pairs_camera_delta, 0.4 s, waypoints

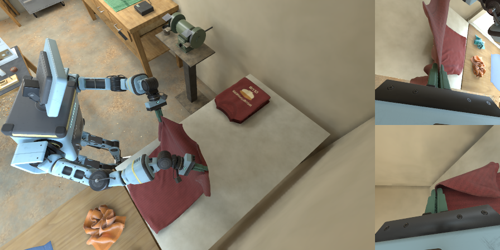R 87 220 926, 94 26 23, -35 73 58, 2. L -154 -32 1080, 24 91 34, -74 40 -54, 3. Base. Camera 1215, -7 -48 -88

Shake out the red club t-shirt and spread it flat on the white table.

R: position x=-10 y=-17 z=-34 rotation rx=+0.6 ry=+1.9 rz=+0.4 grip=-2 | L: position x=-8 y=-19 z=-33 rotation rx=+9.4 ry=+11.5 rz=-6.6 grip=-2 | base forward=+0 left=+0 turn_left=+0.0
